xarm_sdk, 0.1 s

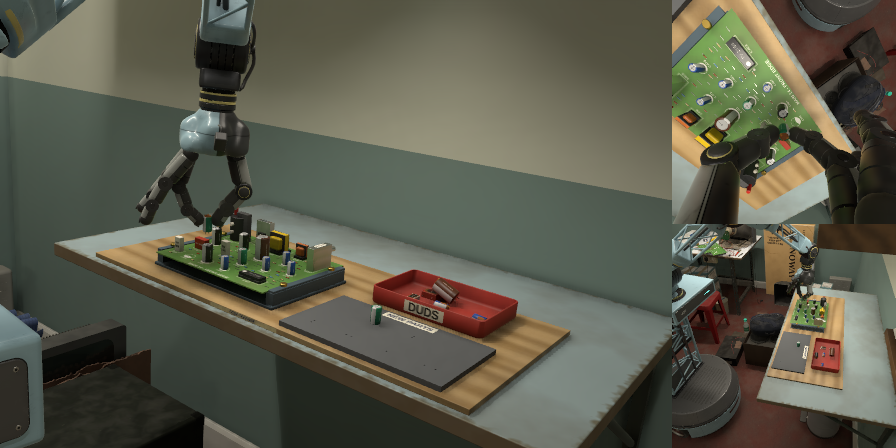R 668 383 916, -4 2 -100, -83 56 5, 10, tips 0 -18 175, 30 99 175, 0 16 177, -30 108 171. Base. Camera 0 -534 1213, 71 66 -26, 69 -72 8
arm.set_servo_cartesian([668.2, 383.0, 916.2, 177.2, -0.4, -124.0])
arm.set_gripper_position(55)
arm.move_thumb(0.0, -17.6, 175.0)
arm.move_index(30.3, 99.1, 174.6)
arm.move_middle(0.0, 15.6, 177.5)
arm.move_ring(-30.3, 107.6, 170.6)
base.move(0.0, 0.0, 0.0)

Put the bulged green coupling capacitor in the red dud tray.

arm.set_servo_cartesian([697.8, 335.3, 926.1, 176.7, -0.4, -124.0])
arm.set_gripper_position(0)
arm.move_thumb(0.0, -5.7, 170.6)
arm.move_index(30.3, 96.0, 175.7)
arm.move_middle(0.0, -2.9, 169.9)
arm.move_ring(-30.3, 107.7, 169.7)
base.move(0.1, 0.0, 0.0)
